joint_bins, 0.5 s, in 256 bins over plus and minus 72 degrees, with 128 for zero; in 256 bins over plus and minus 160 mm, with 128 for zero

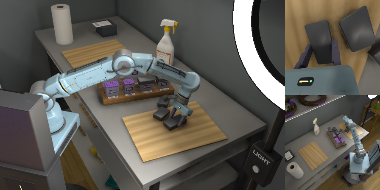R joints 69 61 -8 54 -42 109 -66, 204 -588 33, -34 32 -88, 67 75 1, 54. Torso joints 587. Base. Camera -869 -665 936, 79 17 -59, 23 -97 3

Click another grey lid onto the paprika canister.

127 124 127 127 125 135 123 157 128 128 128 128
